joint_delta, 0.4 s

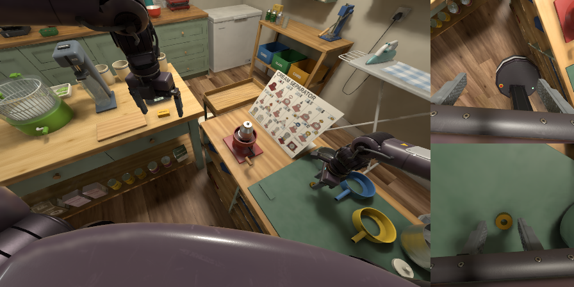R joints 94 71 -122 95 -61 -1 49, 421 -418 62, 0 1 -100, 90 -43 -1, 48. L joints 145 38 -131 107 -77 38 147, 461 220 374, 0 0 -100, 0 -100 0, 110. Torso joints 777. Base. Camera 128 7 689, 58 7 -81, 12 -99 0

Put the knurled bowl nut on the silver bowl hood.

R495510497496507498487500 L500499500500500500500500 B500500500
